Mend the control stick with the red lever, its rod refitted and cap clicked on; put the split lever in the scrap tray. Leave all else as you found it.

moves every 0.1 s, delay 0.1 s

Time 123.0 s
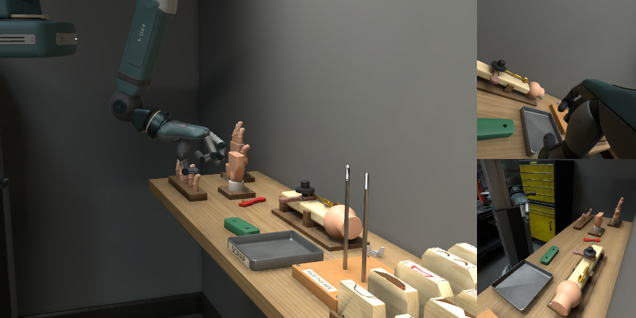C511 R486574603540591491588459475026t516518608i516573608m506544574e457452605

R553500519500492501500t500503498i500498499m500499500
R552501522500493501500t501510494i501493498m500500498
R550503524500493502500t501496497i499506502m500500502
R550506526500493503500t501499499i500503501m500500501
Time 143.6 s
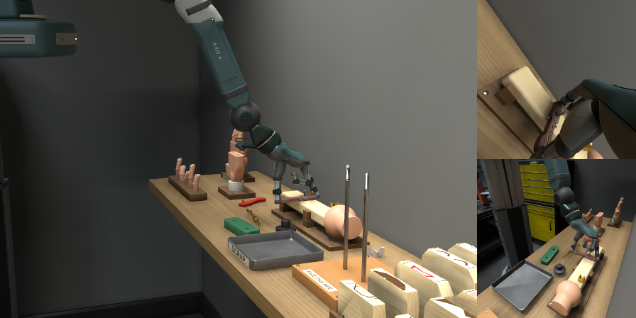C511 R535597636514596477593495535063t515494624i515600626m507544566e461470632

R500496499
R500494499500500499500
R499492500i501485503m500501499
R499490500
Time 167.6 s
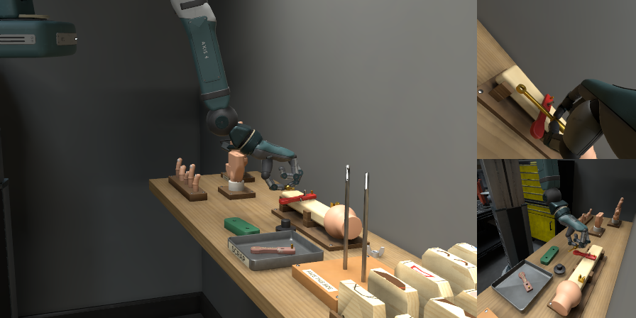C511 R532592630528594481594478526001t518534606i519555608m507545563e461465629

R543483479493496506500
R531496484495497505500
R518505491497498502500
R507506496
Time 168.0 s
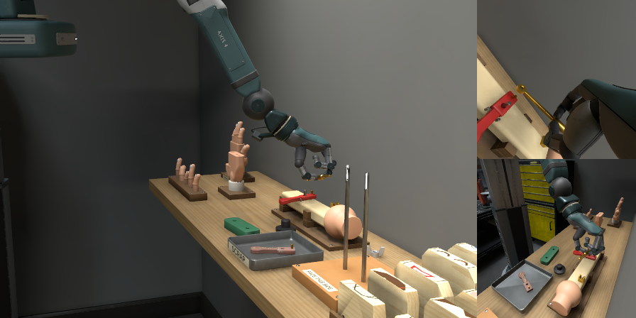C511 R549585622523593472594487533001t518534606i519555608m507545563e461467625

R501502499500500500500
hold
R500499500
R500500500
R500502500499499499500
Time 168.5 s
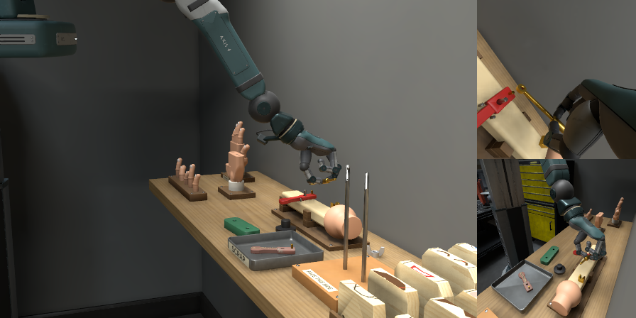C511 R551587621522593471593488534001t518534606i519555608m507545563e461470625

R499503501498498499500
R498504501497497499500
R498505501
R499506500
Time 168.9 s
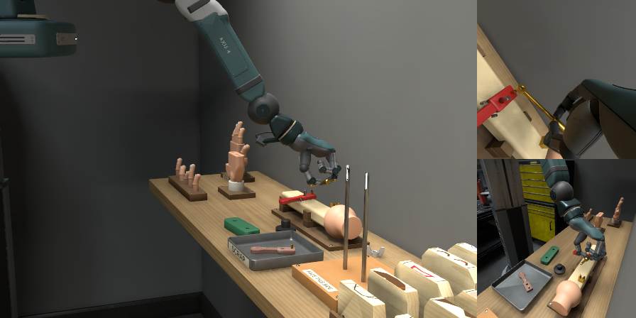C511 R551588621524592469592488536001t518534606i519555608m507545563e461471625

R501504500501501500500
R502503499502502500500
R501503499
R500506500
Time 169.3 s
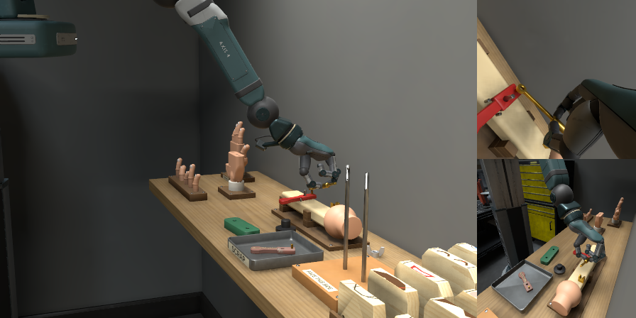C511 R551590621524592470593488536001t518534606i519555608m507545563e461473625

R500508500
R500511499
R502512499
R502513499
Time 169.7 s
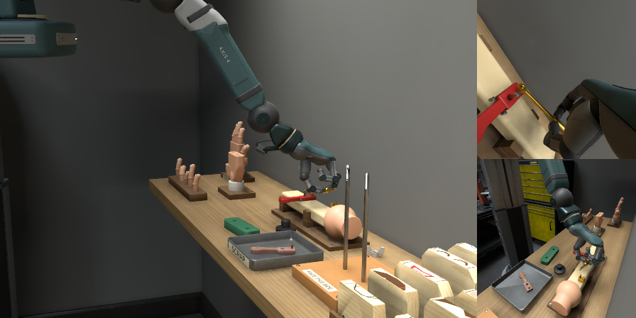C511 R551593621524592470593487535001t518534606i519555608m507545563e460476625

R502510499
R500506499
hold
hold
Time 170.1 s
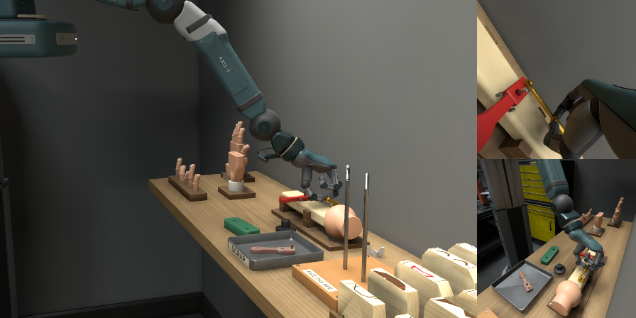C511 R552597621524592470593488535001t518534606i519556608m507545563e459482625

R500503499
R501505499t500504499i501494497
Rt500501500i500498499
R500500499501501500500t500499500i500501500
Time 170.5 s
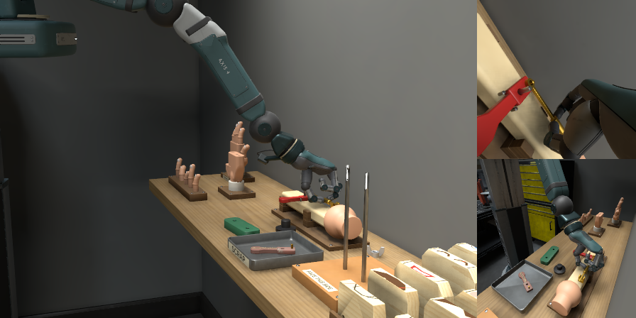C511 R552599621524592470593488535001t518534607i519556608m507545563e459483625

R500497500t500497501i499503500
R500496500500500500500t500495500i499505499
R500491500t500490500i499512499m500499505
R498487499500501499500t500496499i499507499m500498507
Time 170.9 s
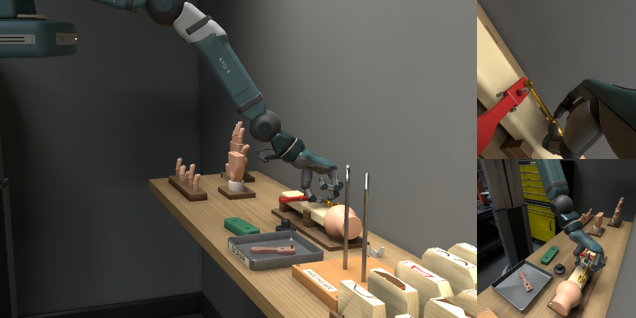C511 R552597621523593471593487534009t518528607i518561608m507545564e459481625

R489490495504505495500t499492500i499512500m500498508
R479497491508509491500t499495500i499507500m500500506
R473504489511512489500m500501504
R471509489512512490500m500501503
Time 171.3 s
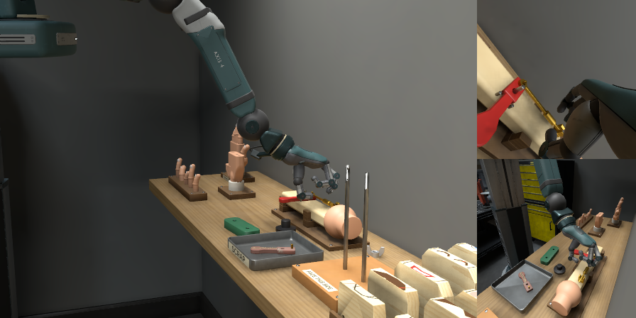C511 R547594618529592476594477525021t517521607i517572608m507543572e460476623

R471511488512512493500
R471512487512512495500
R472512488512512496500
R473512488512511496500
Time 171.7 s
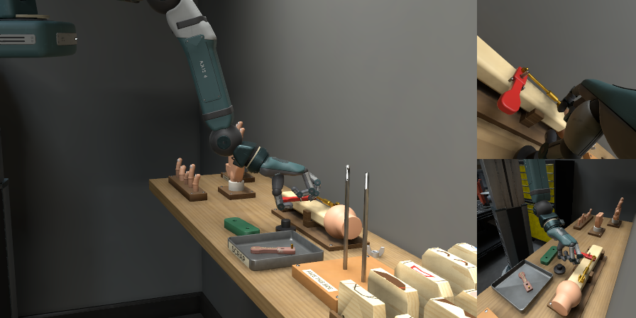C511 R535599614535593487594465503022t517521607i517573608m507544574e460476620

R479509490510509497500
R486506493507506498500
R492503496503503499500
hold
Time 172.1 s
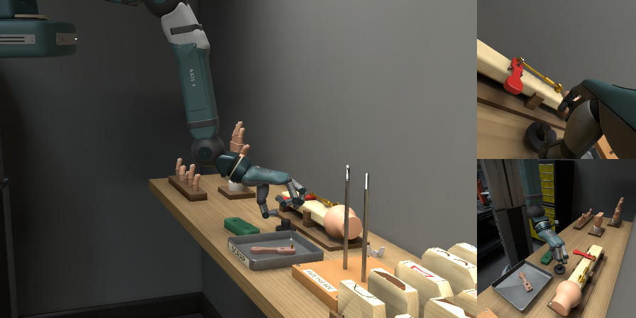C511 R527602610537593495592462487022t517521607i517573608m507544574e459479616

hold
R500500500500500500500
hold
R500501500501500503500
R501502500501500506500
R502503499502500510500
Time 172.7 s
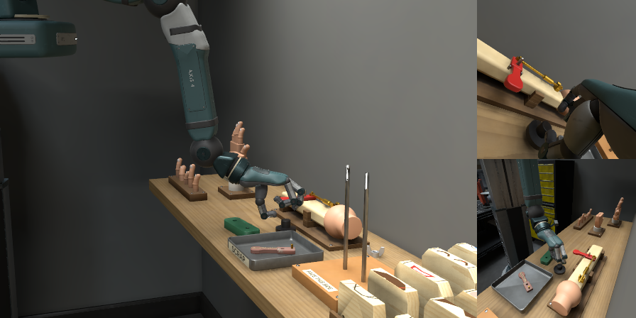C511 R527603610536593495592464487022t517521607i517573608m507544574e459479616

R503504499502500514500
R503505499503500517500
R502506499503500518500
R502506499503500516500
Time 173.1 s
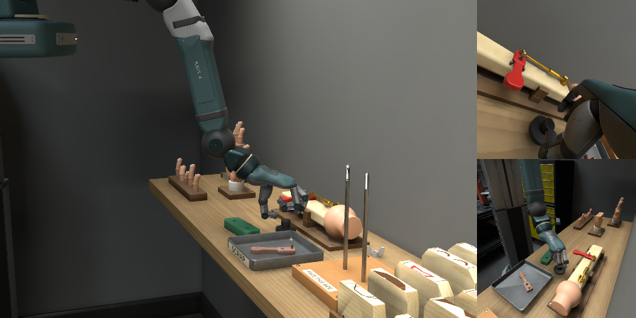C511 R527605610518598497597482486022t517521607i517573608m507544574e459475616

R502508499502500512500t501505500i501495500
R501511500501500507500
R500513500i501495500
R500509500t500503500i500495500
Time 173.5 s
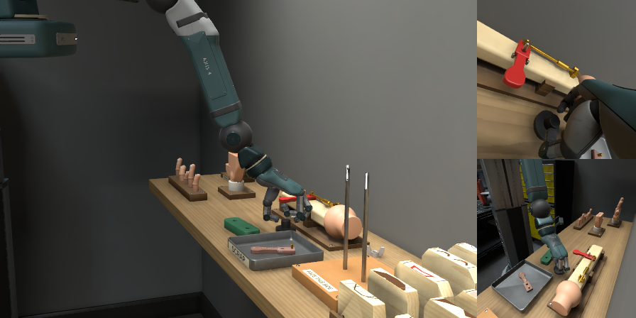C511 R527609610500600500599500486017t517524607i517569608m507544574e459478616

R500503500i500495500
Ri500495500
Rt500502499i500495500
Rt500503499i500495500
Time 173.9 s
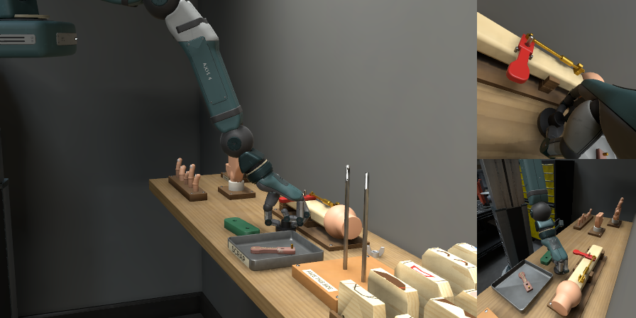C511 R527611610500600500599500486012t517527607i518564608m507544574e459479616

Rt501504500i501495500
Rt500501499i500498499
Rt500505498i501495497m500500497
Rt501509495i502491494
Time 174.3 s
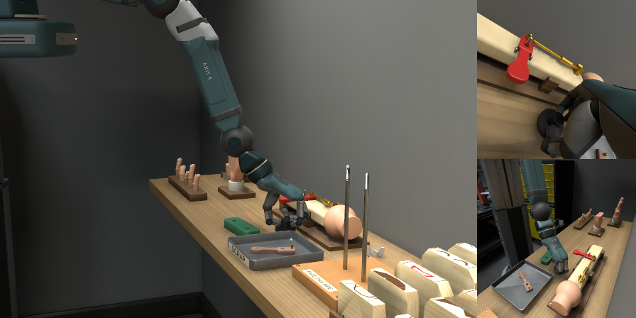C511 R527610610500600500599500486009t517528607i518561609m507544574e459479616

Rt501510496m500500497
R500499500t501511495i502488494m500500497
R500494500m500500497
R501486502500500498500m500500497
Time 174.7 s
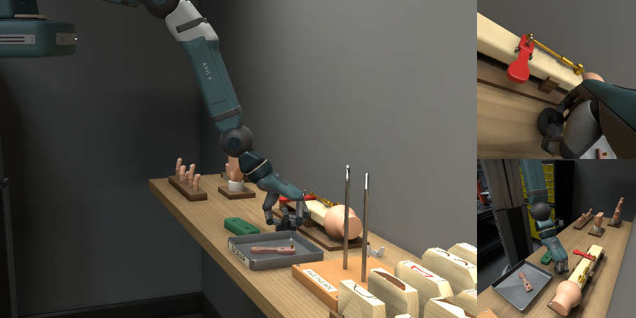C511 R527610610500600500599500486008t518530607i518562608m507544571e459479616

R505476512499498492500t500510495m500500497
R510469523498495486500
R515466533498493486500m500500497
R519465538499493490500
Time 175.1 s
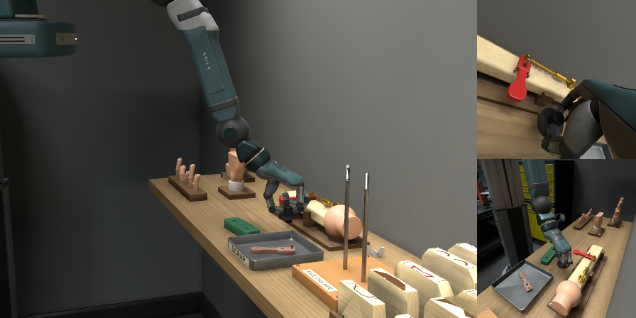C511 R529602615511599499599489489007t518530607i518562608m507544567e460471619

R522467540500493501500m500500497
R523471539501493511500
R519484531501494514500
R513498521500496513500m500501499
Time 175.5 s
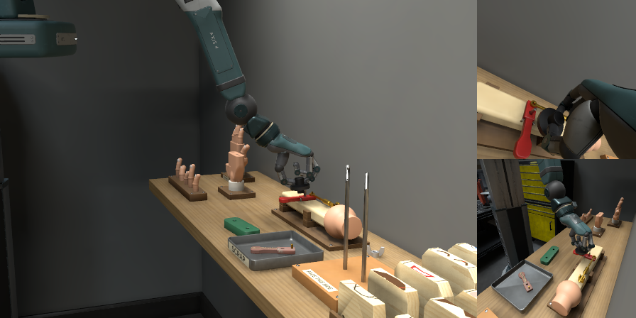C511 R538588630512599500599488499007t518530607i518562608m507544564e461462627

R506504511
hold
R500500501
R500499501500500500500
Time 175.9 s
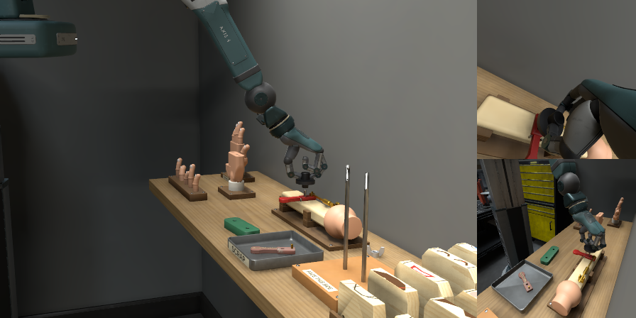C511 R540588636500600500600500503008t518530607i518562608m507545563e461463630

hold
hold
R499502499501502500500
R499503499503504499500
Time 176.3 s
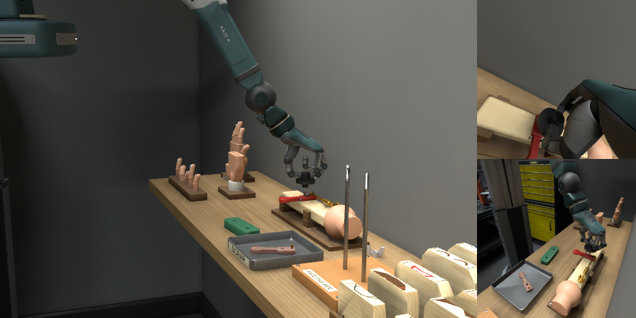C511 R541588636500600500600500503008t518530607i518562608m507545563e461463630

R499505499503504499500
R499507500503503499500
R500510500502502499500
R500511500
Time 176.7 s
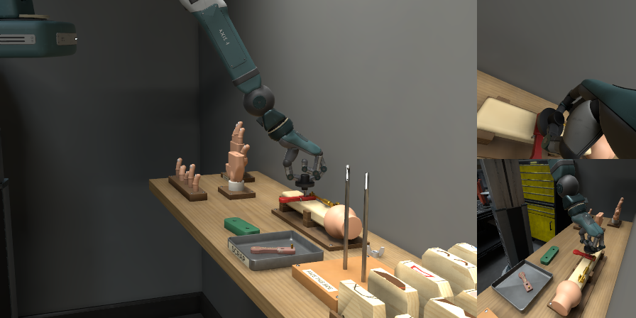C511 R540590636502600504600499497008t518530607i518562608m507545563e461466630

R499508500
hold
R499500500500500500500
hold
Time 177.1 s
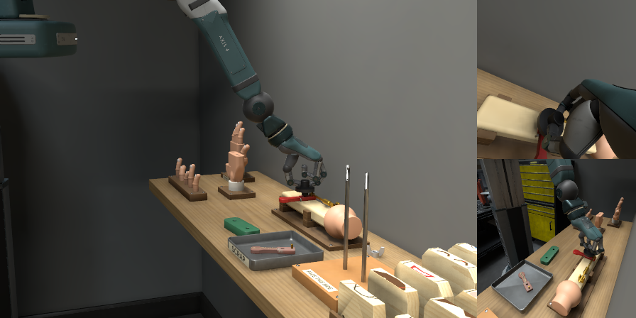C511 R540593636502600504600498497008t518530607i518562608m507545563e461468630

hold
R499503500
R498506500
R497508500
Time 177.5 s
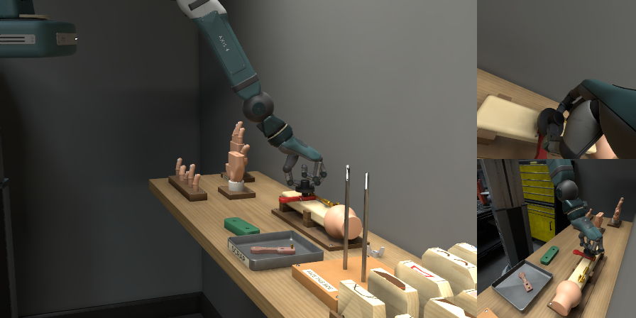C511 R540593636502600504600498497008t518530607i518562608m507545563e461469630

R497511500
R497512500
R497510500
R499504500
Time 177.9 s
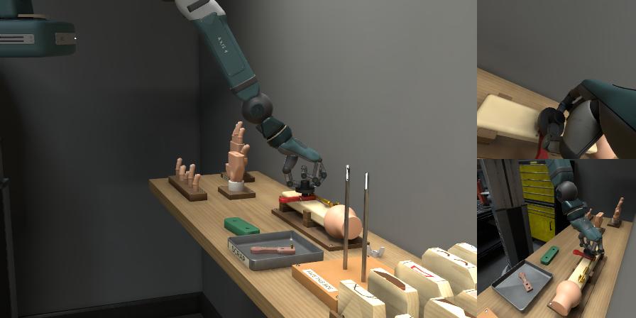C511 R540594636503600504600497497008t518531606i518563608m507545563e461469630

R500498500
R500497500
hold
hold
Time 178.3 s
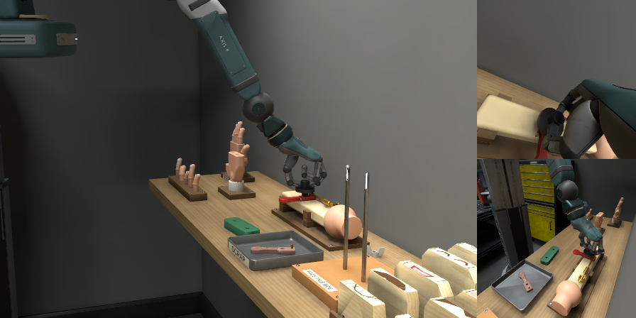C511 R540593636502600504600498497008t518530607i518562608m507545563e461468630

R498504500
R497510500
R496514500
R495518500
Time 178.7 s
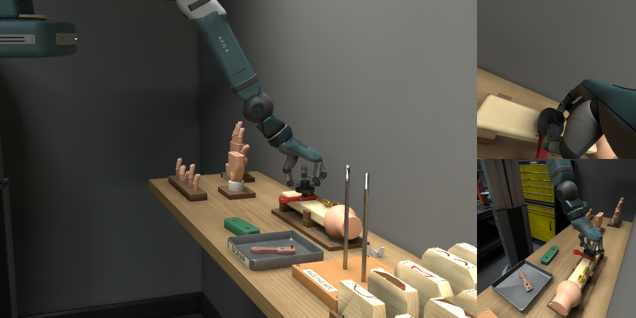C511 R540593636502600504600498497008t518530606i518562608m507545563e461469630

R495519500
R495517500
R496512500
R498507500
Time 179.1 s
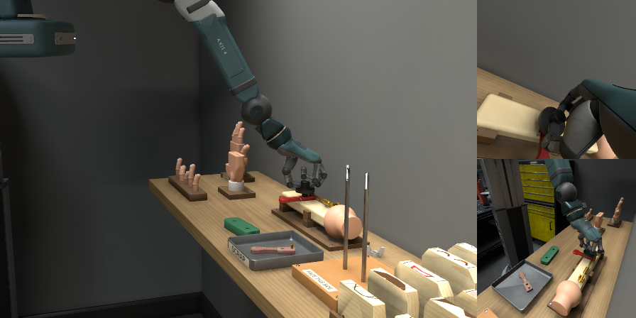C511 R540594636504600504600496497008t518531605i518563607m507545563e461470630

R499501500
R500496500
R500496500
hold
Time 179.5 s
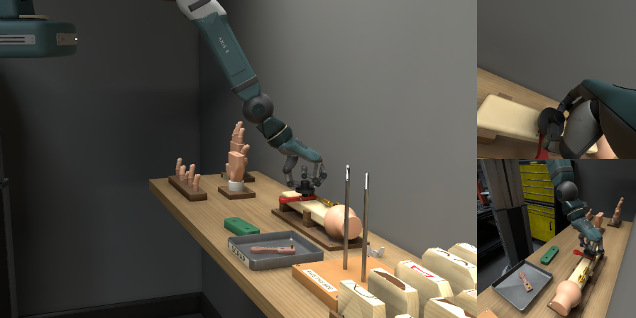C511 R540593636502600504600498497008t518531606i518562608m507545563e461469630

hold
Rt500505498i501493497
R499499500t500500499i500500499
R499498500t500498500i500502500
R500496500t500495500i500504500
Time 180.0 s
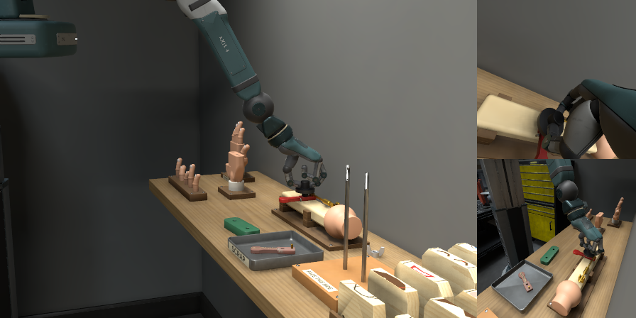C511 R540593636502600504600498497009t518530607i517564609m507545563e461468630

R500490500t499489500i499511499m500499503
R500483500t500497500i500503499m500499505
R498474500500500499500t499491501i499511499m500499507
R493469500500500497500t498488509i498516512m500500506
